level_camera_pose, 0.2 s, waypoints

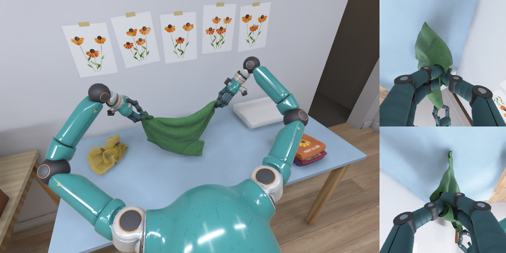R 108 517 862, -62 79 -2, 5 1 -100, 0, tips 0 -3 140, 12 5 144, -12 7 144. L -246 488 754, 38 75 54, -22 -49 84, 0, tips 0 6 143, 12 -6 144, -12 -6 145. Base. Camera 843, -4 60 80, 100 6 0
R527629465438579498505501400000t500500500i500500500m500500500 L439622439538575554478451584000t500500500i500500500m500500500 B500500500

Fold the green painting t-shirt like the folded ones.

R528624464438579496508501400000t500520487i500483491m500479489 L437624436539576551478454586000t500475482i500518490m500521489
